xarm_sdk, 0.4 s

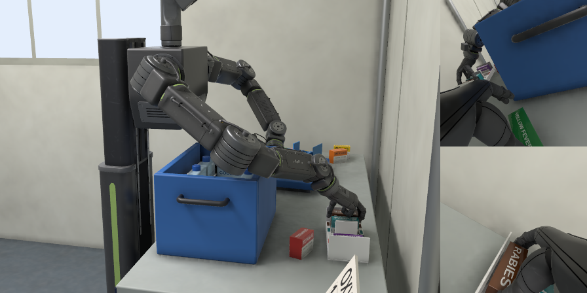R 582 -26 53, -2 36 -93, 100 4 0, 75, tips 13 -5 104, 20 82 105, 5 81 106, -9 36 47, -18 35 43. L 315 216 75, -24 -30 -92, -40 90 -19, 81, tips 13 11 103, 20 -89 104, 5 -89 105, -8 -34 55, -18 -33 50. Base. Camera 541 -1422 580, -23 95 -23, 97 23 0
right.set_servo_cartesian([581.8, -26.1, 53.2, -179.8, -21.1, 92.4])
right.set_gripper_position(787)
right.move_thumb(13.2, -5.4, 104.5)
right.move_index(19.5, 82.4, 105.4)
right.move_middle(5.0, 81.4, 105.8)
right.move_ring(-8.7, 36.0, 46.7)
right.move_little(-18.2, 34.9, 42.9)
left.set_servo_cartesian([314.7, 215.9, 75.5, -168.4, -19.6, -160.0])
left.set_gripper_position(850)
left.move_thumb(12.6, 10.5, 103.2)
left.move_index(19.8, -88.8, 104.4)
left.move_middle(5.3, -89.4, 105.2)
left.move_ring(-8.3, -33.7, 55.3)
left.move_little(-17.8, -32.9, 49.8)
base.move(0.0, 0.0, 0.0)

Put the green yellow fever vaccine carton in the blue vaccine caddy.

right.set_servo_cartesian([576.7, -33.5, 95.3, -180.0, -21.0, 96.4])
right.set_gripper_position(850)
right.move_thumb(13.5, -9.3, 103.5)
right.move_index(19.8, 87.8, 104.4)
right.move_middle(5.1, 88.8, 105.8)
right.move_ring(-8.7, 35.5, 48.7)
right.move_little(-18.2, 34.9, 43.9)
left.set_servo_cartesian([314.0, 215.2, 42.3, -168.4, -19.8, -159.9])
left.set_gripper_position(804)
left.move_thumb(12.6, 7.4, 104.4)
left.move_index(19.8, -82.0, 105.8)
left.move_middle(5.2, -82.9, 105.3)
left.move_ring(-8.3, -33.7, 56.2)
left.move_little(-17.8, -32.9, 50.7)
